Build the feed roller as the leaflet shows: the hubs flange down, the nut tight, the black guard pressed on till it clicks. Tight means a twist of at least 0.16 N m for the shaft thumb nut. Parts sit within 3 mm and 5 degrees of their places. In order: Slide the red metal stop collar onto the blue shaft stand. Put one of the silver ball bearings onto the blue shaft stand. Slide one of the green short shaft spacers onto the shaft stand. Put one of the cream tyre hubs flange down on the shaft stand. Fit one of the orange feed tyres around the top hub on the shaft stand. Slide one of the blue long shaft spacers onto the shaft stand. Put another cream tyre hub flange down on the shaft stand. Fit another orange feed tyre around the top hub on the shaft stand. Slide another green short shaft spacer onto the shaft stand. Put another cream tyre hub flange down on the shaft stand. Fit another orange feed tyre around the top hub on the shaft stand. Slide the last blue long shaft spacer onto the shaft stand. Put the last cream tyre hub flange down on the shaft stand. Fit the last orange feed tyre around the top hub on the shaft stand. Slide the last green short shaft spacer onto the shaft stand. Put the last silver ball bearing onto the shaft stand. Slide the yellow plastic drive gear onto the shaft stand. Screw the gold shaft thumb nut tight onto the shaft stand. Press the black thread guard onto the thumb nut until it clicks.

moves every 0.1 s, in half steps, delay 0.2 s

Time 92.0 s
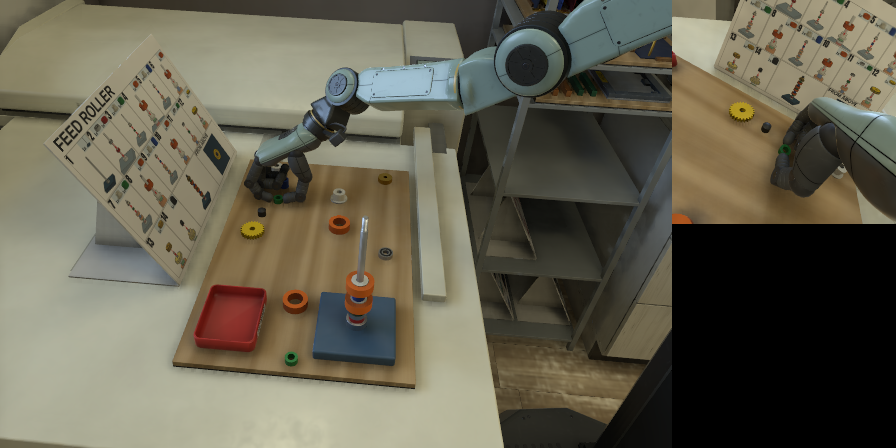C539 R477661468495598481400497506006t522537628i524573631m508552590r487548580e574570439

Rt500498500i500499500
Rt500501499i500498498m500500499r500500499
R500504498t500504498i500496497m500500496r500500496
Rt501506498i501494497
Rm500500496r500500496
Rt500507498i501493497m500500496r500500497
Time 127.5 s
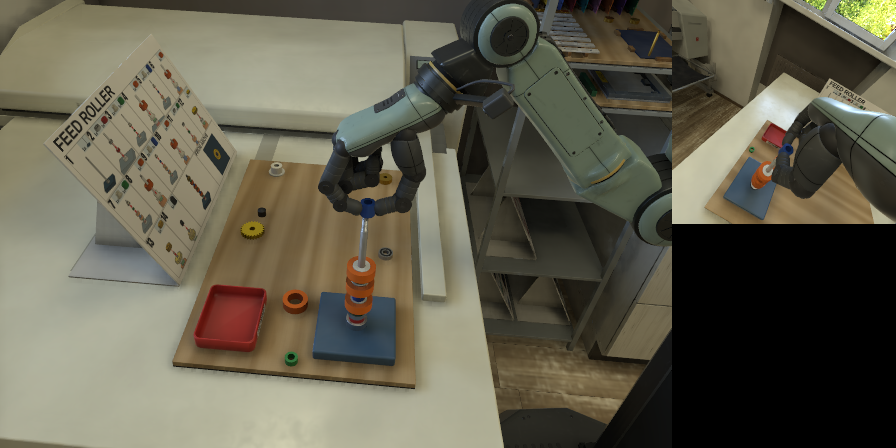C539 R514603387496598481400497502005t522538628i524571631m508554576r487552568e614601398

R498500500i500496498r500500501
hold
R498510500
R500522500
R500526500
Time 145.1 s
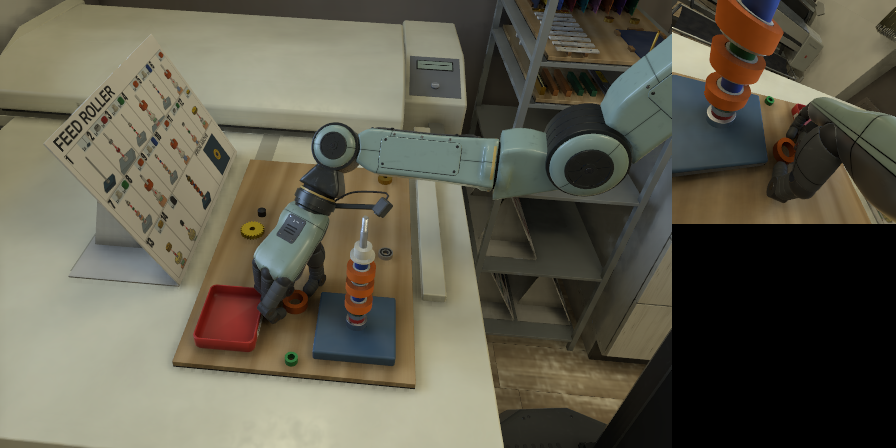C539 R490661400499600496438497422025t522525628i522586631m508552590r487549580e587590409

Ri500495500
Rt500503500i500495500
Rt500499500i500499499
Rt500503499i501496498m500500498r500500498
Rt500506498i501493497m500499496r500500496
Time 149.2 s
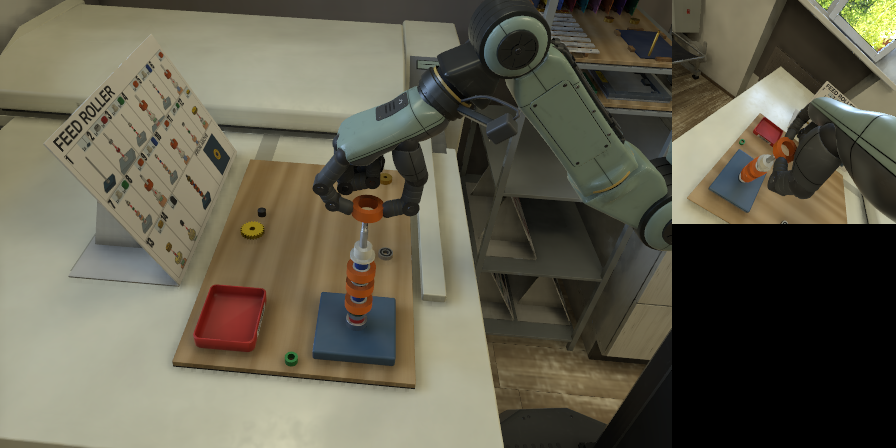C539 R514603388496600499400496502019t523530629i523582631m508555576r487552568e613601396

R500552498
R502556500
R502548500
R500536500
R500526500
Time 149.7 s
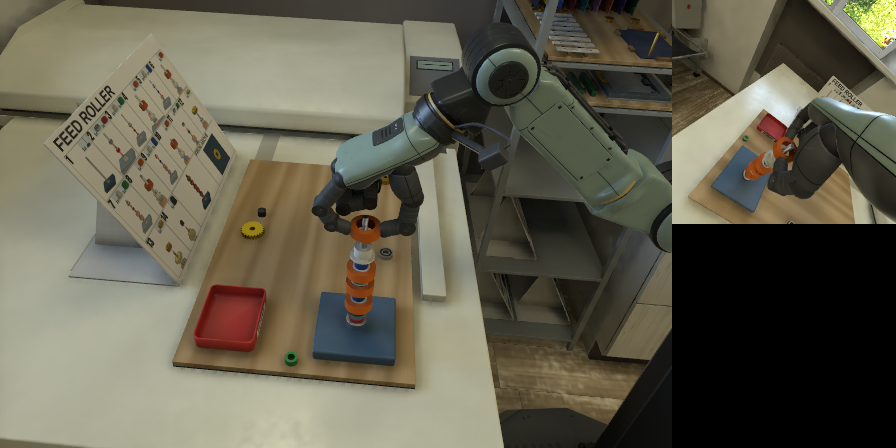C539 R514615388497600499400497502019t523530629i523582631m508555576r487552568e620603396

R500520500
R502520500
R500514500t499507497
R500504500
hold
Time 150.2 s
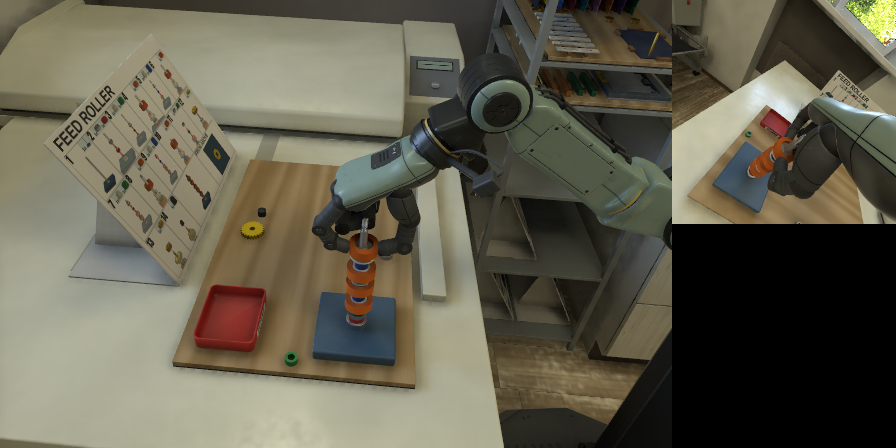C539 R514620388497600499400497502019t523530629i523582631m508555576r487552568e623603396

hold
hold
hold
Rt500505498i501492497
Rt500502499i500497499
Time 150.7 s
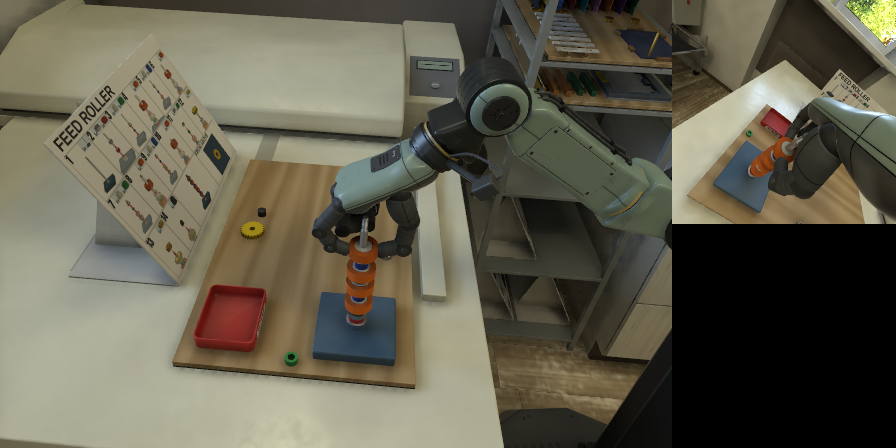C539 R514620388497600498400497502019t522530629i523582631m508555576r487552568e623603396

Rt500499500i500501500
hold
Rt500498500
Ri500501500
Rt500497500i500503500
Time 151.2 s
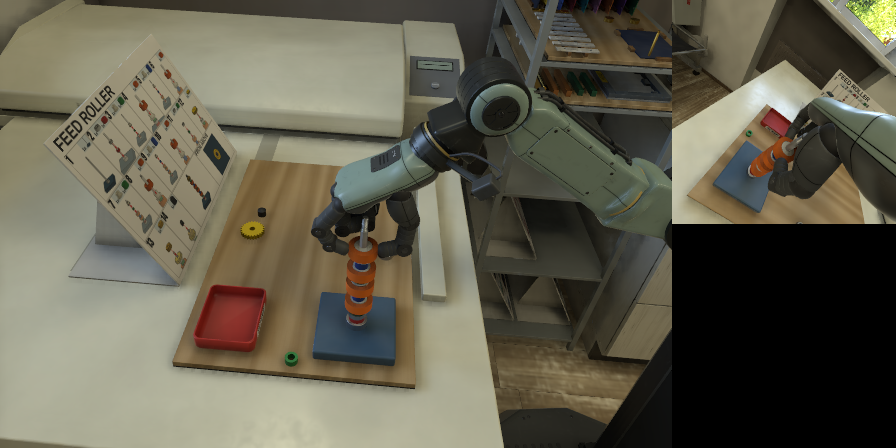C539 R514620388496600498400497502022t522528629i523584631m508555576r487552568e623603396

Rt499493501i499508499m500498504r500499503
Rt499494501i499506499m500499506r500499506
Rt500497500m500498511r500499506
R500500502t500500499m500500509r500499507
R499496518i500499500m499502509r500499506
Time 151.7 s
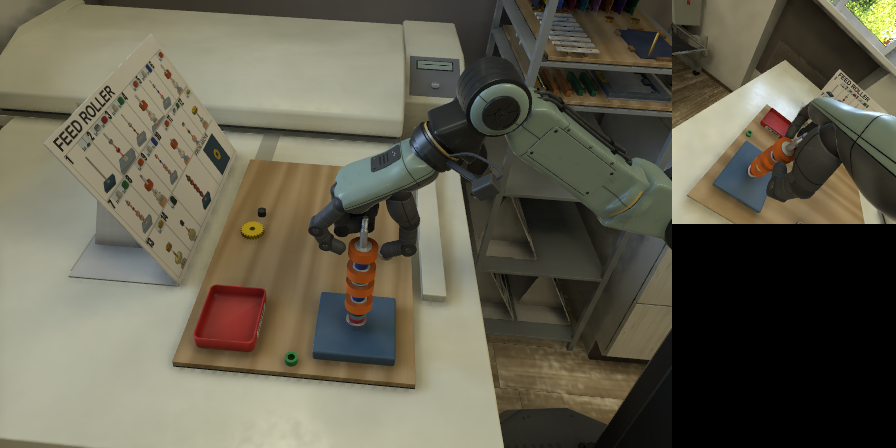C539 R514620388496600498400496502031t522522630i522590630m508553580r487550572e623603396

R497490534m500501506r500498505
R481480543500504500500m500500502
R456470542500508500500t500502500i500498500
R431464528500512500500t500505500i500495500m500499498r500500501
R413460509500518500500t501509500i501492500
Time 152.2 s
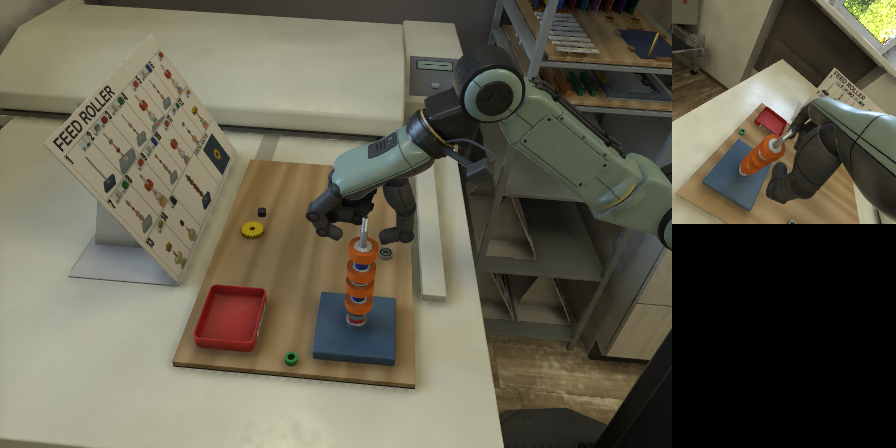C539 R511617395496600498400496504030t522522629i522590630m508553591r487548579e617602398

R407458499500524498500i501495500
R407458499502526500500t500503500i500495500
R409458499501528502500i500496500
R412462498500530502500t500501500
R423488486502530500500t500502500
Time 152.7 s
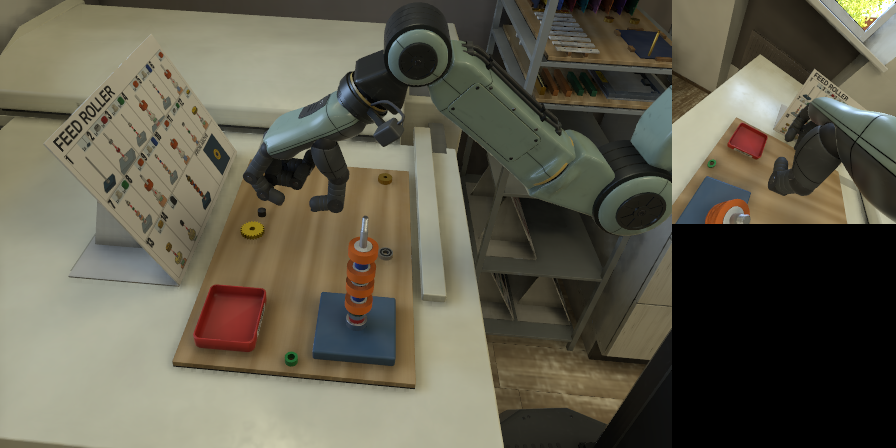C539 R484605397497600499404497527017t522530629i523581630m508552590r487548580e590593396

R441522472502530500500t500499500i500499500
R485554463501532502500t500502499i500496499m500500499r500500498
R526576461501532502500t500502500i500500501m500500501r500500499
R547586463501532502500t500503499i500498499m500500499
R549584463501530502500t500501500i500502500m500500501r500500501
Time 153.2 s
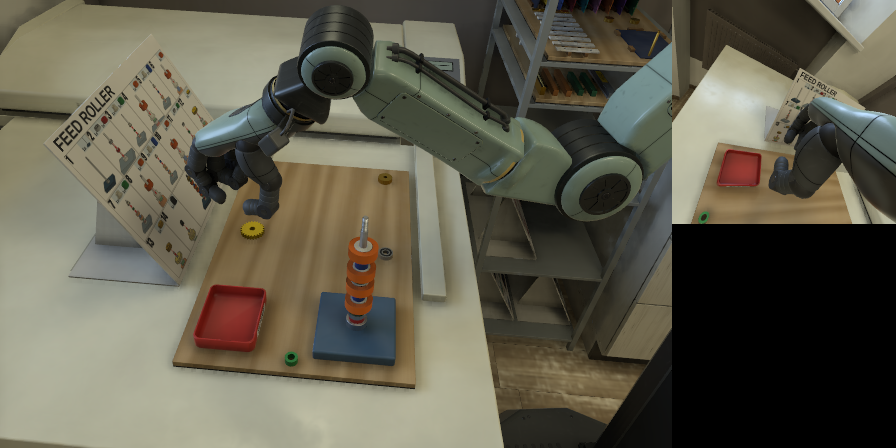C539 R473611391497600500414498552014t522532628i523577630m508552589r487548579e584588389

R547584463500528500500
R544584464500528500500t500500501
R546586464500524500500
R546584464500520500500
R543574468500516500500
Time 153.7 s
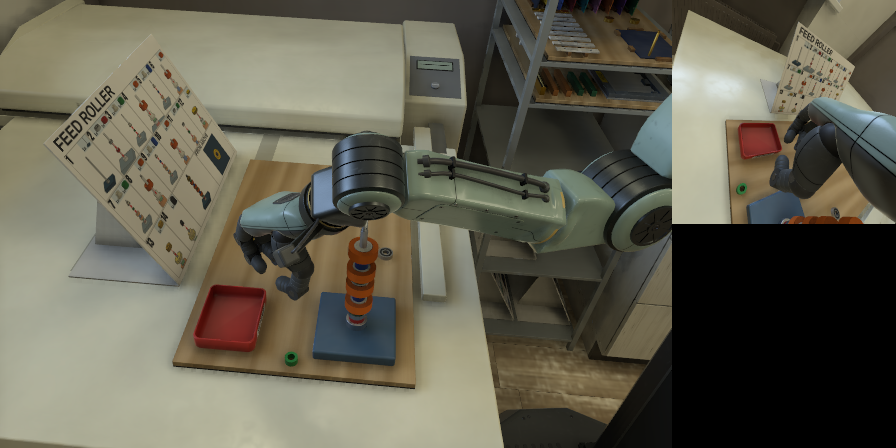C539 R487634381496600501432496573013t522534629i523579630m508552590r487548580e595594384

R538566473500512498500
R526550478
R518534486
R510516494
hold
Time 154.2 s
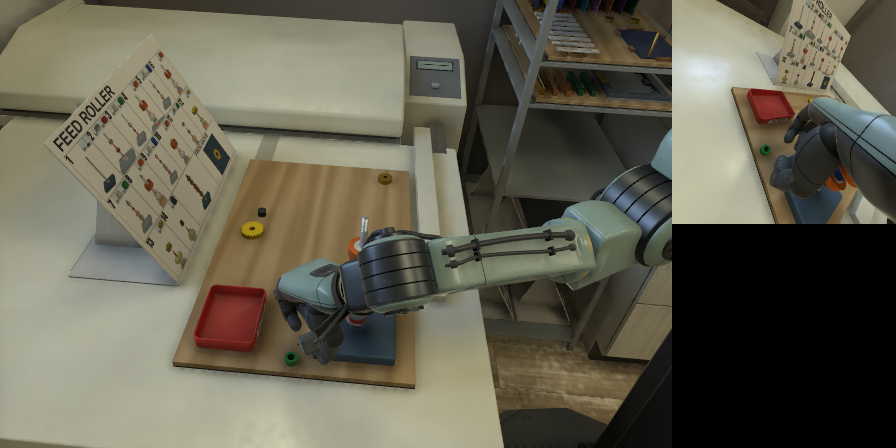C539 R497652374497600502441496580013t522534629i523579630m508552590r487548580e601596382

hold
hold
R487506501
R475514500
R468516502
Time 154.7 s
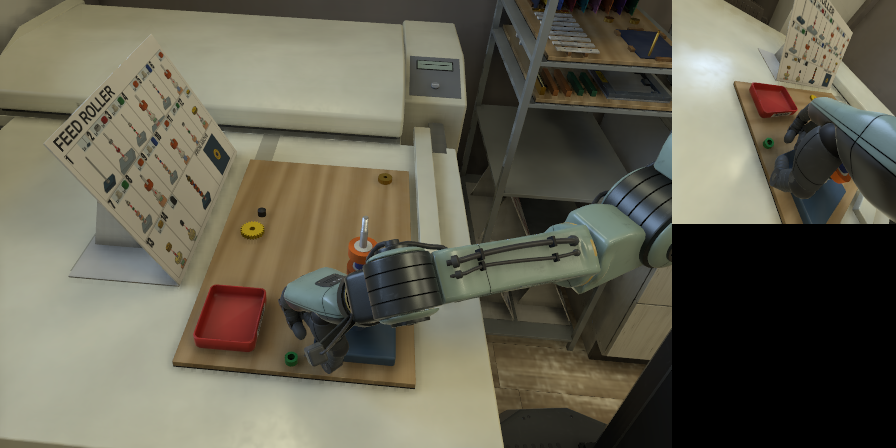C539 R497654373497600502441497580013t522534629i523579630m508552590r487548580e600596382

R470516503
R483520502
R494522500
R500522500
R500518500
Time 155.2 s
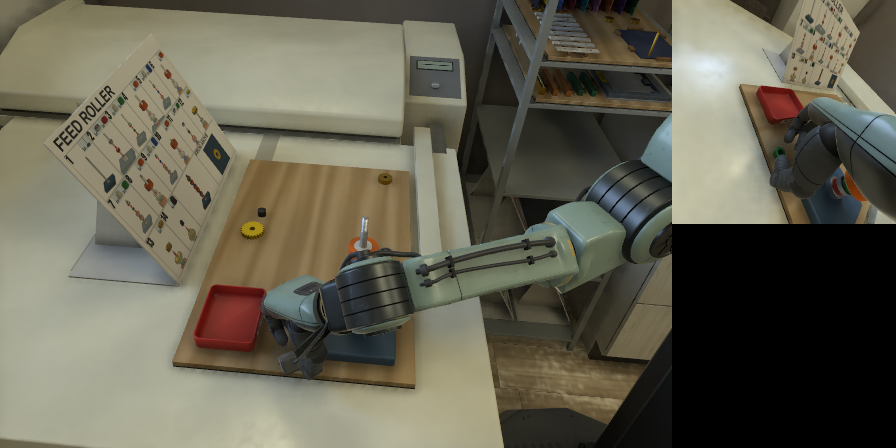C539 R491658373497600502441497580013t522534629i523579630m508552590r487548580e594593380

hold
hold
hold
Rt500503500i500497500
Rt500505500i500496500
Ri500496500
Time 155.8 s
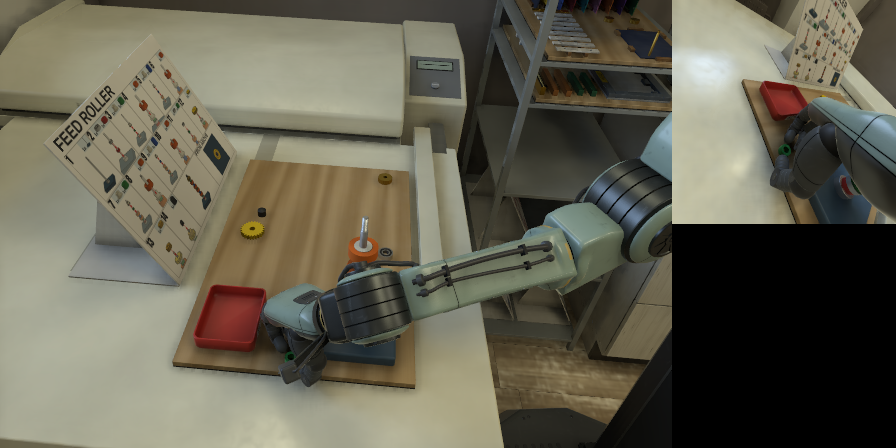C539 R491661373497600502441497580012t522534629i523579630m508552590r487548580e594593380

Ri500496500
Ri500496500
Ri500496500
Rt500497500i500499500
Rt500500499i500498499m500500499r500500499
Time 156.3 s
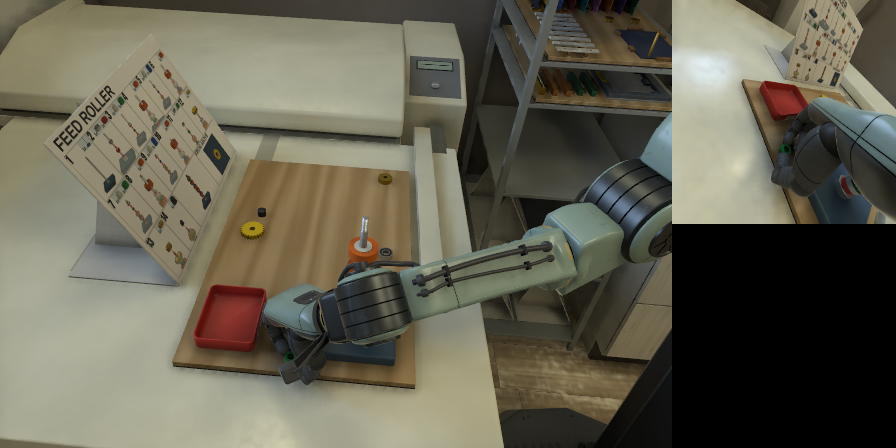C539 R491661373497600502441497580005t522538629i524573631m508552590r487548580e594593380

Rt501504498i501496498m500499496r500500496
R502502500t501506497i501495497
Rt501506498m500500496r500500496
Rt501506498i501494498m500500496r500500497
Rm500500496r500500497
